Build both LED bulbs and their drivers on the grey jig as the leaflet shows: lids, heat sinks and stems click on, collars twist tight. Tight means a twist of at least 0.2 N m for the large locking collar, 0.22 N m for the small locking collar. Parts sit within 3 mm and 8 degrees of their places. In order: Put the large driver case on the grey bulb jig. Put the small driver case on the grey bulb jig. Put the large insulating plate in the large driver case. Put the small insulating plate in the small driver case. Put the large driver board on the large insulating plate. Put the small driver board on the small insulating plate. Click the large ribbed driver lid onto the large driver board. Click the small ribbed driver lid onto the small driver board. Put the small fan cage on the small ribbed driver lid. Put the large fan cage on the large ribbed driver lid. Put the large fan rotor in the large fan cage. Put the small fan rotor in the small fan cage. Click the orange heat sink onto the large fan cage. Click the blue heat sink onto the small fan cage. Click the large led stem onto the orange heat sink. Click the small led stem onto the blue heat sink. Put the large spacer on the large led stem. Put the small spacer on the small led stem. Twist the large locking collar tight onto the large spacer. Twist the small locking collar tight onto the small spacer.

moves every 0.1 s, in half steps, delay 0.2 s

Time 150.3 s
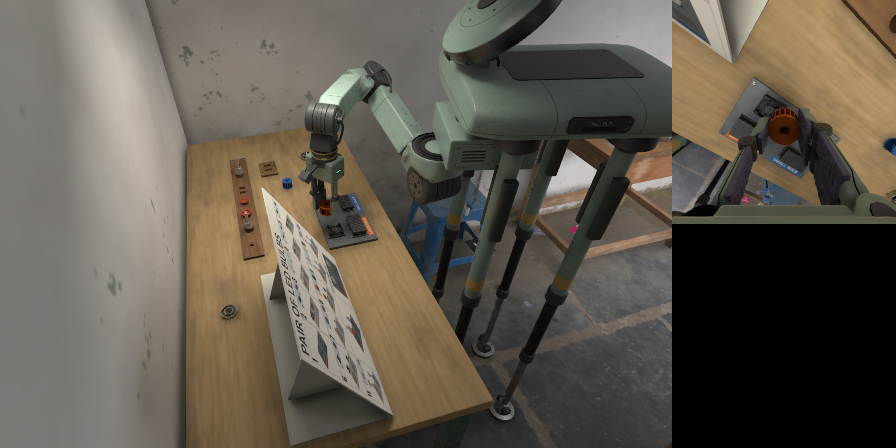C540 R493667466499600500422499563036e524620551

R504514496
R500508498
hold
hold
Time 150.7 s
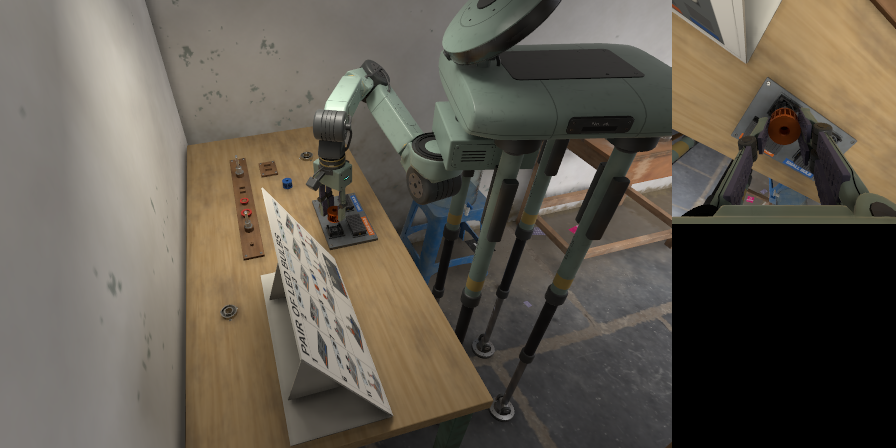C540 R497670464500600500423500564036e523619549

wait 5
R500512502
R500524502
R500530500
R500528498
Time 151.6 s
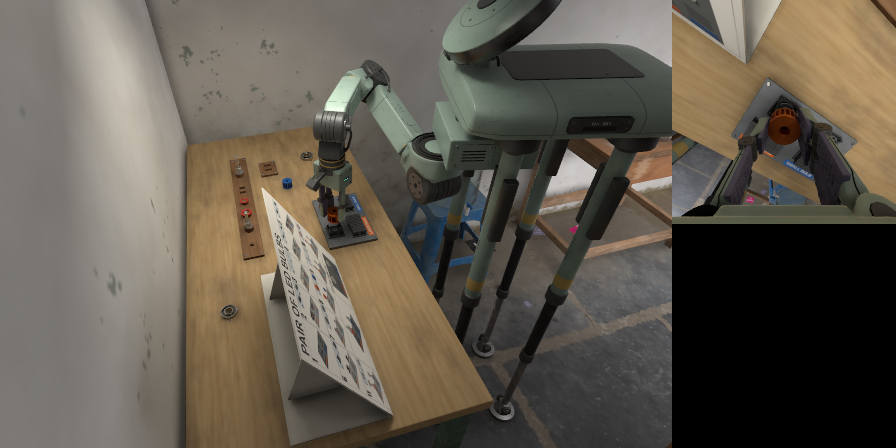C540 R497671464500600500423500564036e523619549

R500520500
R500516500
R500512500
R500512500
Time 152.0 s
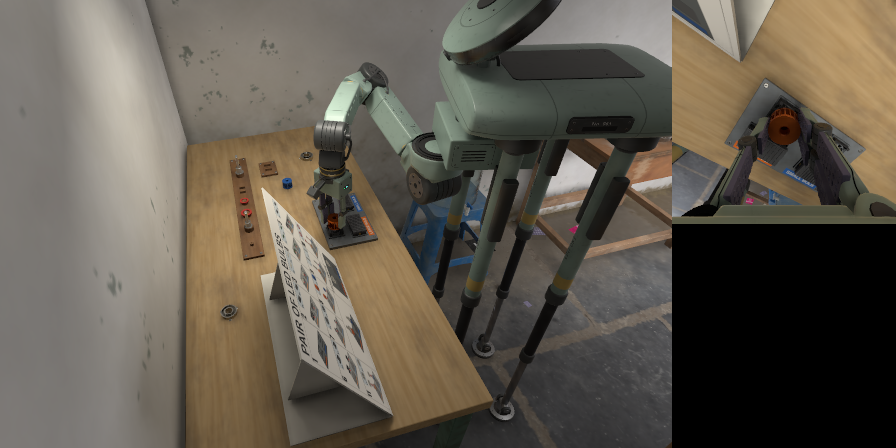C540 R497676464500600500423500564036e522621550

R500512500
R500516500
R500520500
R500522500
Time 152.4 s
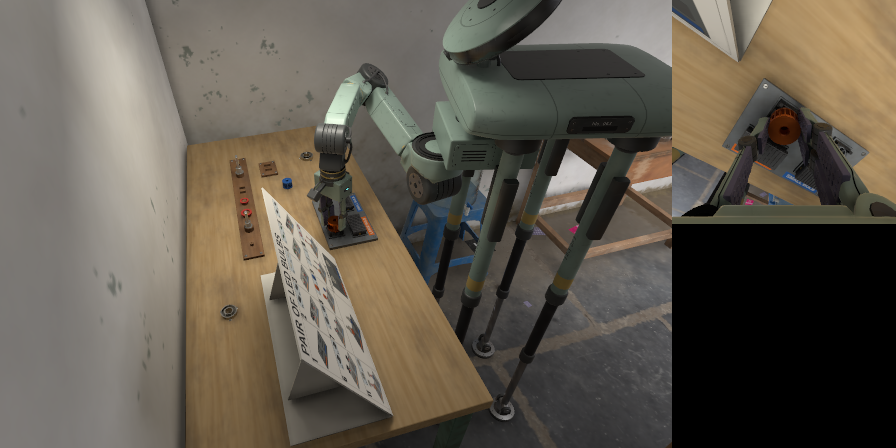C540 R497678464500600500423500564036e522621550

R500522500
hold
hold
hold
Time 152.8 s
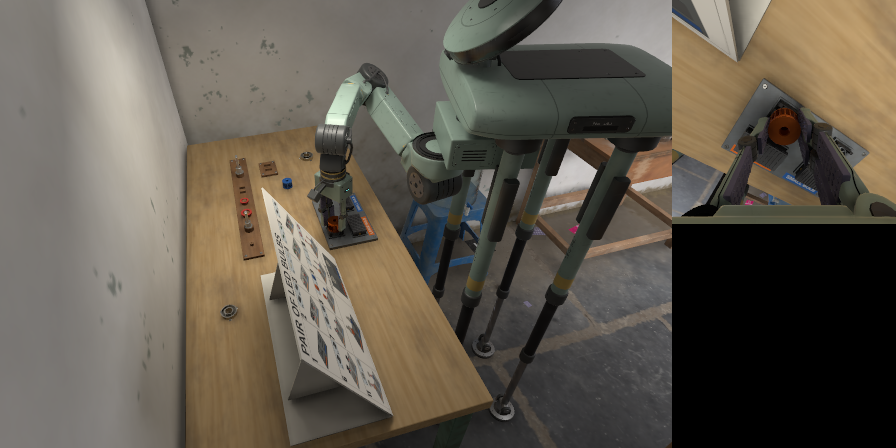C540 R497679464499600500423499564036e522621550

R500512500
R500504500
R500500500
R500498500500500498510
hold
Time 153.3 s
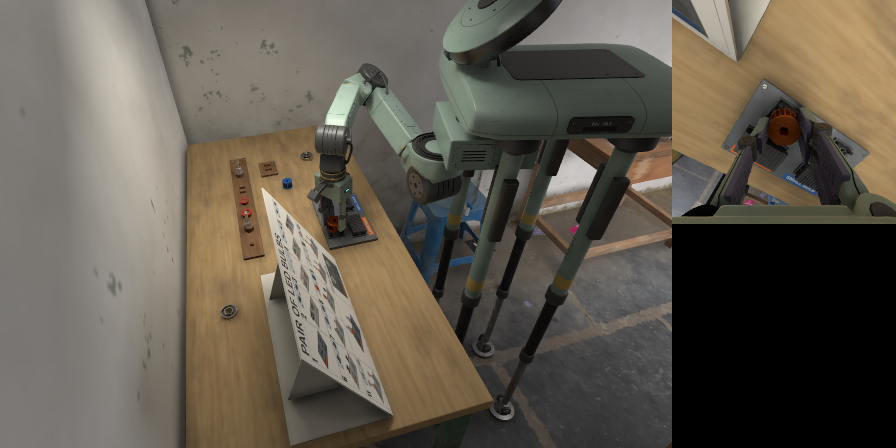C540 R497679464499600500423499564036e522622550

hold
hold
hold
hold
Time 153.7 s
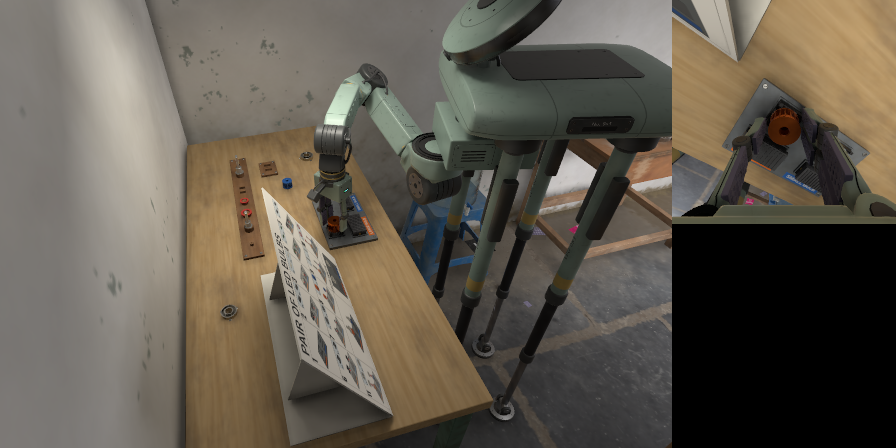C540 R497679464500600500423500564046e522622550

R500482500
R498466504
R488466518
R476478538500502500500
R456488564
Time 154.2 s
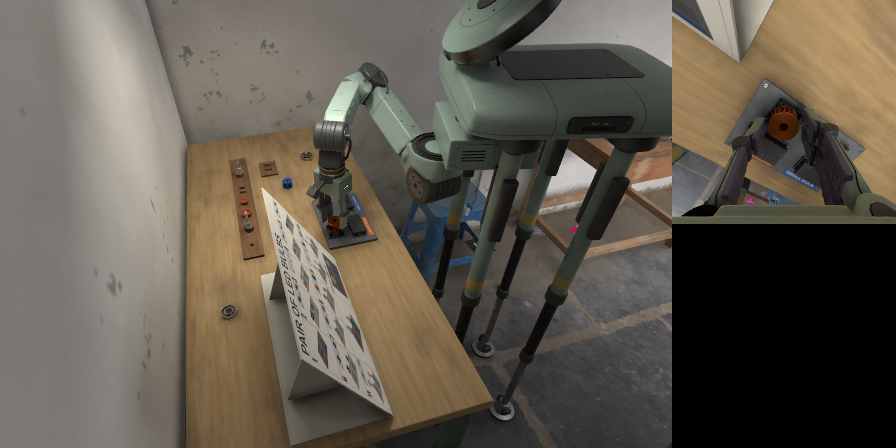C540 R496676464500600500423500564046e522620550

R442492586500504500500
R434498600500504500500
R432500604500504502500
R430500606502504502500e538518520
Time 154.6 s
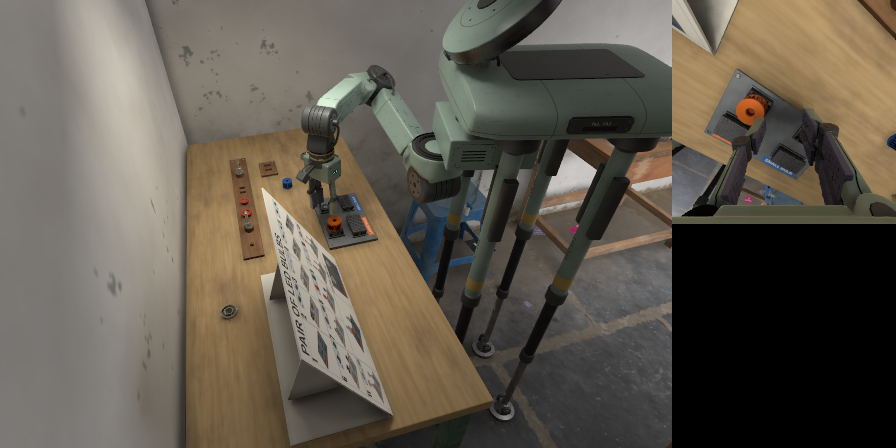C540 R488672476500600500424500565046e529625555

R430500606502506500500e538492510
R428502606e526488504
R430502604502504502500e510504504
R434506598502504502500
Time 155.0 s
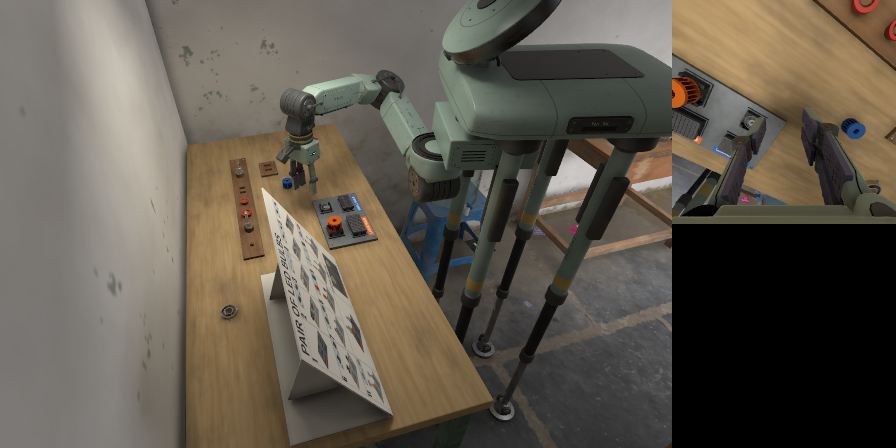C540 R474671498501600499426501568046e537630560

R446508582502504502500
R462512556
R478514530
R488514512
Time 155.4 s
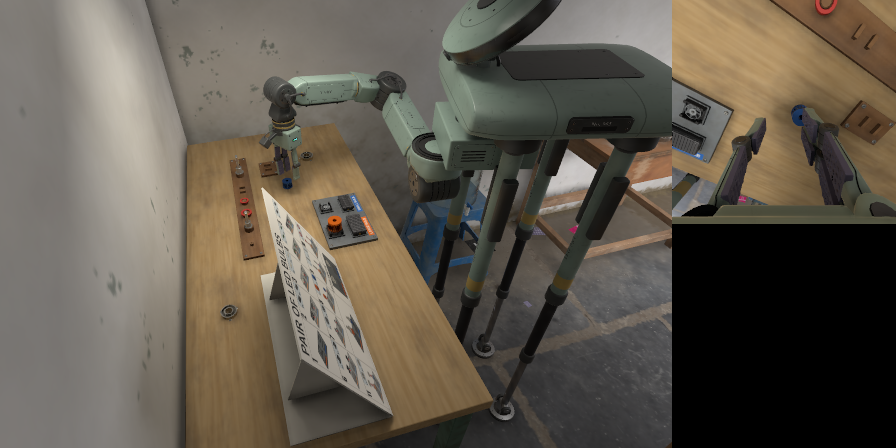C540 R461672518501600499428501570046e538632561

R496510504
R500508500
hold
hold
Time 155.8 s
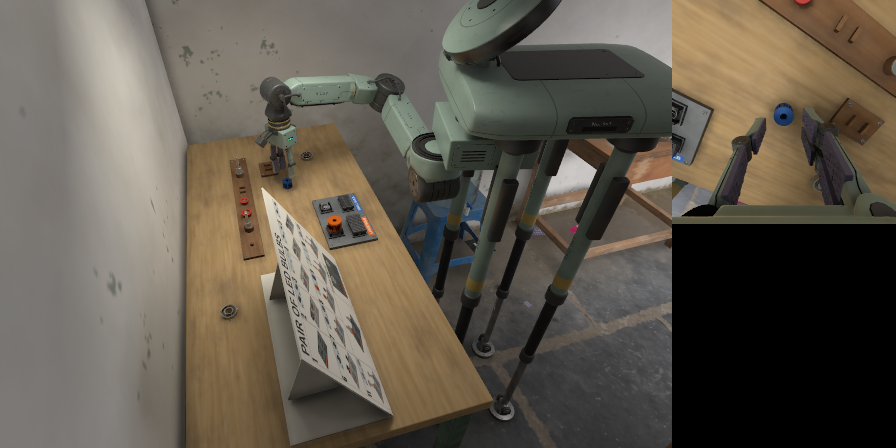C540 R458675522500600500429500570046e537633561

hold
R500516500
R500530498
R500538498
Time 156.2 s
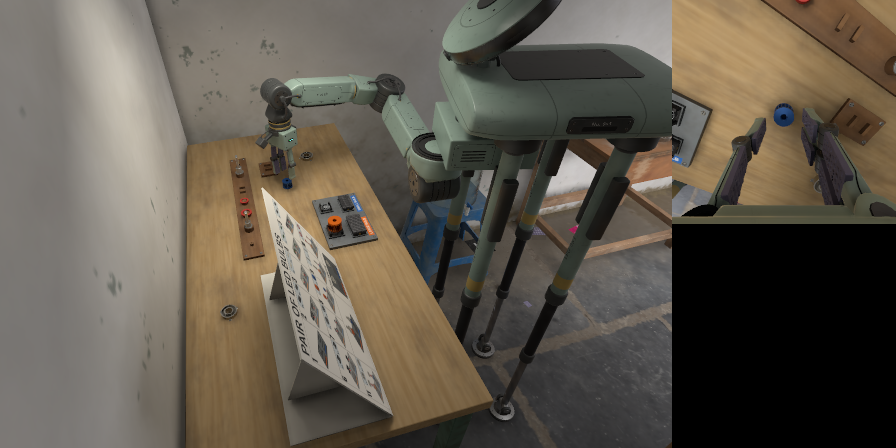C540 R458676522500600500429500570046e537633561

R500532500
R500524500
R500514500
R500508500
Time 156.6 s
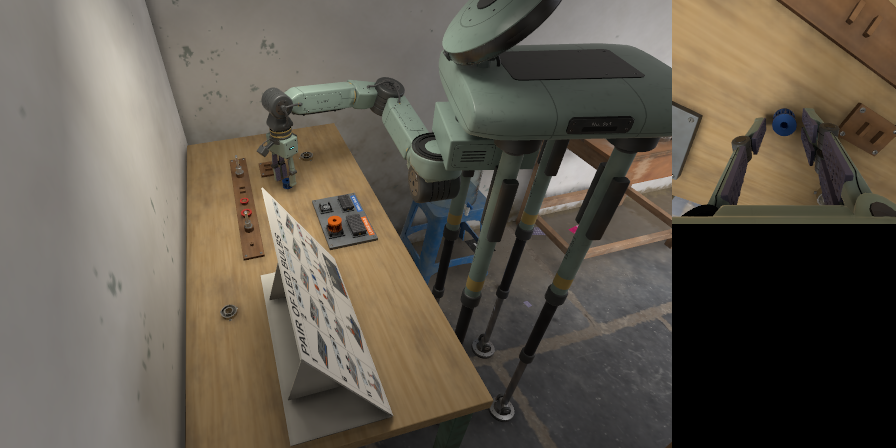C540 R458683522500600500428500570046e537636562

hold
R500502500
R500500500500500500474
hold
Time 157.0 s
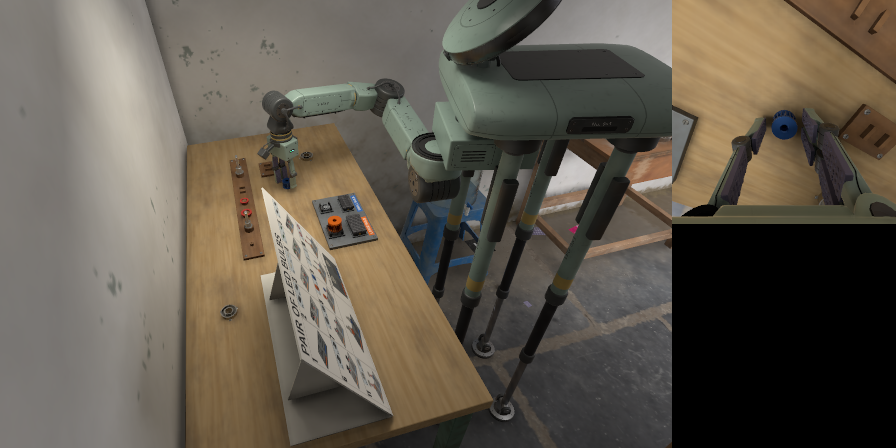C540 R458684522500600500429500570046e538638562

hold
hold
hold
hold
